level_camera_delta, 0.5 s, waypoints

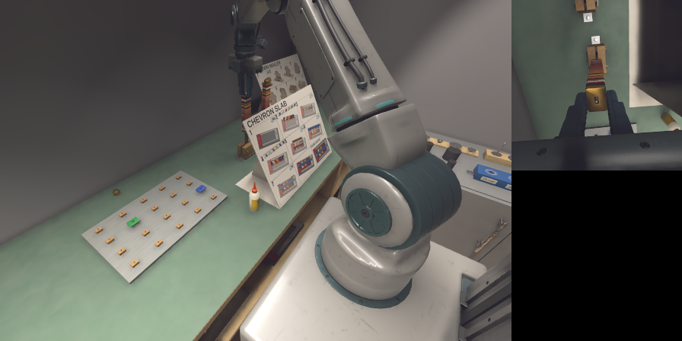R -33 292 816, 0 100 1, 79 0 -61, 22. Base. Camera 562, 1 62 78, 100 -1 0

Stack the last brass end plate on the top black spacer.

R501502500500500500490 B500500501
